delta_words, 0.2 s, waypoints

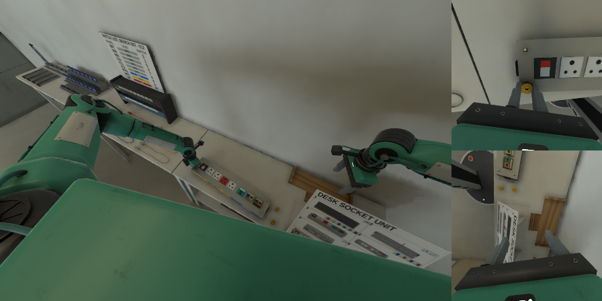R 417 515 225, 0 100 0, 20 0 98, 79. L -191 800 434, 0 100 -1, 67 0 -74, 22. Base. Head 14 55. Camera 856, 0 82 57, 100 0 0

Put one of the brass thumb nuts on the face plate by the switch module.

R right 0 L right 0 ccw 1 close 22 B500500500
